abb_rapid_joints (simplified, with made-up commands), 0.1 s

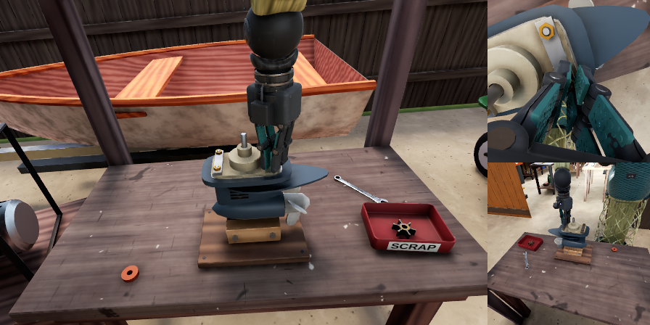R joints 139 18 6 113 -35 -31 48, 681 -281 255, 0 0 -100, -41 -91 0, 8. Torso joints 703. Base. Camera 236 -330 553, 80 20 -56, 20 -98 -7
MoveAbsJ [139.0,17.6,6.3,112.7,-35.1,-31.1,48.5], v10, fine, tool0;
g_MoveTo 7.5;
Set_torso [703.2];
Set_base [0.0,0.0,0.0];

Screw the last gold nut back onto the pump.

MoveAbsJ [139.3,12.4,2.4,112.7,-23.2,-28.3,66.6], v300, fine, tool0;
g_MoveTo 0.0;
Set_base [0.0,0.1,0.0];
